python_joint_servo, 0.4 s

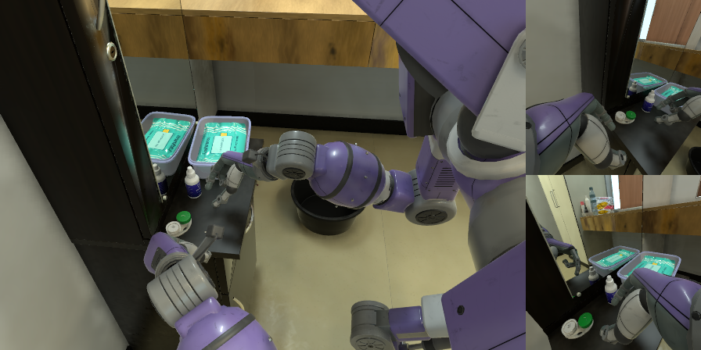R joints 28 14 0 133 -9 -73 83, 506 -254 63, 56 31 -77, 48 -88 0, 24, tips 15 20 124, 15 74 125, 6 44 75, -10 40 67. L joints 63 12 -38 103 40 -64 37, 512 -106 65, -22 -61 -76, -94 34 0, 24, tips 15 -20 124, 15 -74 125, 6 -43 75, -10 -41 66. Torso joints 202. Camera 314 318 661, 11 -73 -68, -99 -13 -2
right.servo_j([0.481, 0.252, 0.006, 2.318, -0.164, -1.281, 1.446])
right.gripper.move(0.024)
right.move_thumb(0.015, 0.020, 0.124)
right.move_index(0.015, 0.074, 0.125)
right.move_middle(0.006, 0.044, 0.075)
right.move_ring(-0.010, 0.040, 0.067)
left.servo_j([1.099, 0.201, -0.655, 1.806, 0.703, -1.113, 0.644])
left.gripper.move(0.024)
left.move_thumb(0.015, -0.020, 0.124)
left.move_index(0.015, -0.074, 0.125)
left.move_middle(0.006, -0.043, 0.075)
left.move_ring(-0.010, -0.041, 0.066)
torso.move(0.202)

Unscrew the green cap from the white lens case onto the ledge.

right.servo_j([0.536, 0.228, -0.030, 2.226, -0.193, -1.241, 1.448])
right.move_ring(-0.010, 0.040, 0.066)
left.servo_j([1.098, 0.201, -0.655, 1.806, 0.702, -1.113, 0.645])
left.move_ring(-0.010, -0.040, 0.066)
